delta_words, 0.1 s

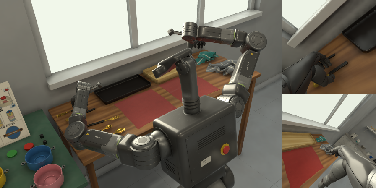R 244 623 1325, 9 98 18, 43 -20 88, 96, tips 15 -12 123, 21 106 124, 4 106 125, -13 107 122, -28 104 102. L -387 901 1242, 0 100 0, 58 1 -81, 30, tips 15 -25 124, 21 -69 125, 4 -70 125, -12 -71 122, -28 -73 109. Base. Camera 937, -3 55 83, 100 6 0

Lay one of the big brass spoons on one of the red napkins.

R right 0 L down 2 open 2t500501500i500499500m500500500r500499500l500500500 B500500500
